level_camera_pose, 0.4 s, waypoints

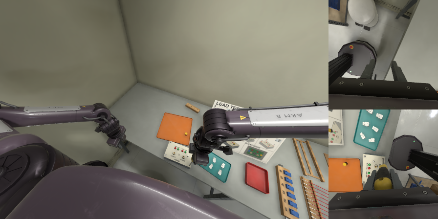R 148 545 157, 1 100 -1, -16 -1 -99, 33. L -260 652 271, 0 100 0, 23 0 97, 42. Base. Head 20 50. Camera 755, 0 77 64, 100 0 0
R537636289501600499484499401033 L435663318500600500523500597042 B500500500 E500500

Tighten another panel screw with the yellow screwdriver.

R537636289501600500568499427000
